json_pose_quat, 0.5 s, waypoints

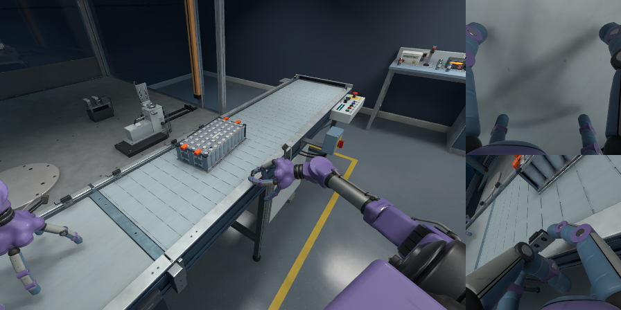R 654 -523 68, 75 54 -38, -31 -22 -93, 87, tips 0 34 121, 22 0 182, 0 140 160, -22 0 182. L 736 258 42, 0 0 -100, 0 -100 0, 195, tips 0 110 179, 110 0 179, 0 -110 179, -110 0 179. Camera 93 -48 696, 68 -44 -58, -55 -84 0
{"right": {"position": [0.654, -0.523, 0.068], "rotation": [0.496, -0.739, 0.379, -0.254], "gripper": 0.087, "thumb": [0.000, 0.034, 0.121], "index": [0.022, 0.000, 0.182], "middle": [0.000, 0.140, 0.160], "ring": [-0.022, 0.000, 0.182]}, "left": {"position": [0.736, 0.258, 0.042], "rotation": [0.000, -1.000, 0.000, 0.000], "gripper": 0.195, "thumb": [0.000, 0.110, 0.179], "index": [0.110, 0.000, 0.179], "middle": [0.000, -0.110, 0.179], "ring": [-0.110, 0.000, 0.179]}}

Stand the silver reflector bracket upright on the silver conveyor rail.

{"right": {"position": [0.670, -0.517, 0.030], "rotation": [0.496, -0.739, 0.380, -0.254], "gripper": 0.086, "index": [0.004, 0.000, 0.173], "ring": [-0.004, -0.001, 0.173]}}
